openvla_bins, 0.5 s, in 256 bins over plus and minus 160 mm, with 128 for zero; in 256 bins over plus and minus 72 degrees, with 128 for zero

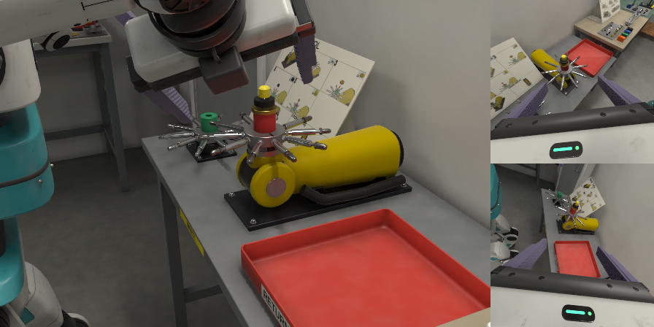R -3 -79 555, 17 19 97, 95 -30 -10, 127. L -163 -260 1015, 69 72 -4, -36 30 -88, 128. Camera 581, -3 -90 -44

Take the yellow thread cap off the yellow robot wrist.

134 117 212 122 111 143 102 169 125 190 143 98 139 131
